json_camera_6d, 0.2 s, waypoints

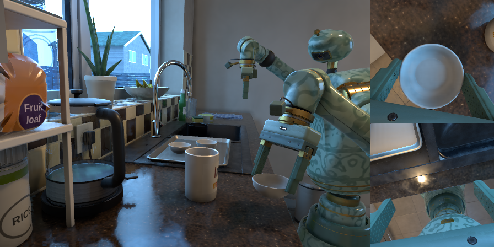R 267 -125 1127, -3 99 16, 21 -15 97, 110. L 185 117 532, -36 93 -3, -47 -15 87, 83. Camera 267, 3 -99 -16
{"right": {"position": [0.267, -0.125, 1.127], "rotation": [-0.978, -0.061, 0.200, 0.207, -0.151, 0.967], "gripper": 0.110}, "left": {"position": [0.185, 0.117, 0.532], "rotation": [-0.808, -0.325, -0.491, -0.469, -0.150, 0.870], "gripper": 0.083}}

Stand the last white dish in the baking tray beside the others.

{"right": {"position": [0.267, -0.125, 1.127], "rotation": [-0.978, -0.062, 0.200, 0.207, -0.151, 0.967], "gripper": 0.110}, "left": {"position": [0.190, 0.101, 0.532], "rotation": [-0.808, -0.325, -0.491, -0.469, -0.151, 0.870], "gripper": 0.073}}
